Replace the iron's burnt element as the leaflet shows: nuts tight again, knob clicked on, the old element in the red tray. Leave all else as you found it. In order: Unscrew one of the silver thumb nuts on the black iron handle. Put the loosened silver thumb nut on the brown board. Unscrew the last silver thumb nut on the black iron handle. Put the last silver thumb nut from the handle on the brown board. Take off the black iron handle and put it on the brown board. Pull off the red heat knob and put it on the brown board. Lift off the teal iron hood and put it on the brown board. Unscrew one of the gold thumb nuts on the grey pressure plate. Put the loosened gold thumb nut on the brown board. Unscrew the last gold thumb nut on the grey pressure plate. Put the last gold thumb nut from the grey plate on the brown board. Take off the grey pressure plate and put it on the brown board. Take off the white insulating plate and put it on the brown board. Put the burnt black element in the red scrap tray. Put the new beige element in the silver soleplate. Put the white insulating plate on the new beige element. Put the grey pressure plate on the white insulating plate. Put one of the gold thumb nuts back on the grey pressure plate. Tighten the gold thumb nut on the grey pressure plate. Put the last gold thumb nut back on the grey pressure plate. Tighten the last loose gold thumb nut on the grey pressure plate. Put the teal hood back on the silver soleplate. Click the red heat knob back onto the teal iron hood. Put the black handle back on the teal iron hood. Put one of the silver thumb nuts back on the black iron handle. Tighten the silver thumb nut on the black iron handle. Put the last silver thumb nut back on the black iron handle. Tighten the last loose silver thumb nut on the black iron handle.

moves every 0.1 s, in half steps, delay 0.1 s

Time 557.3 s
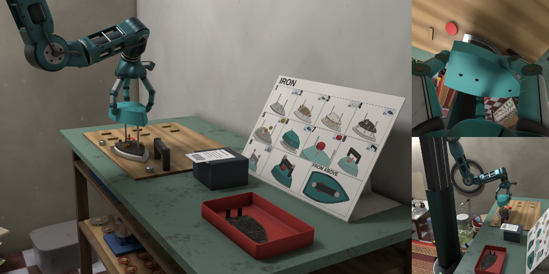C515 R445570599500600499539499408106t500432653i541524652m440535652e402523540

Ri480495496m523491501
R500506500i480495496m523491501
Ri480495496m523491501
Ri480495496m523491501
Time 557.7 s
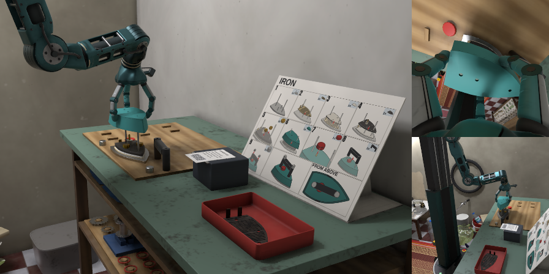C515 R445574599500600499538499408106t500432653i541524652m440535652e401523540

Ri480495496m523491501
Ri480495496m523491501
Ri480495496m523492501
Ri480495496m523492501
R500506500i480495496m523492501
R503508499t500513501i480495496m523492501
R503510499i479495496m523492501
R502510501i479496496m523492501
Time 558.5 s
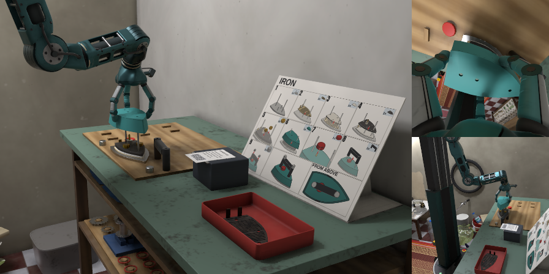C515 R445574599500600499538499408106t500432653i541524652m440535652e401523540

R500510500i479496496m523492501
R500510500i479496496m523492501
R498512499i479496496m523492501
R498512499i479496496m523492501
